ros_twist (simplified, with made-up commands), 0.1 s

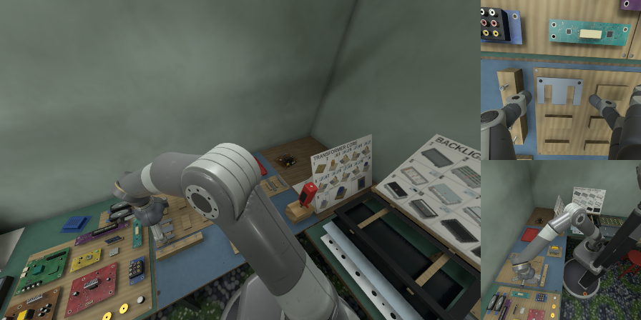R 264 567 56, 2 1 -100, 80 60 2, 103, tips 0 -65 176, 30 122 159, 0 62 178, -30 124 158. Base. Camera 21 174 734, 72 14 -68, 20 -98 0

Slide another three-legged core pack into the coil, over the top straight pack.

twist: {linear: {x: 0.000, y: 0.000, z: 0.000}, angular: {x: 0.00, y: 0.00, z: 0.00}}
gripper: {position: 0.104}
thumb: {thumb_x: 0.000, thumb_y: 0.000, thumb_z: 0.000}
index: {index_x: 0.000, index_y: 0.009, index_z: -0.005}
middle: {middle_x: 0.000, middle_y: 0.000, middle_z: 0.000}
ring: {ring_x: 0.000, ring_y: 0.000, ring_z: 0.000}
cmd_vel: {linear: {x: 0.000, y: 0.000}, angular: {z: 0.00}}
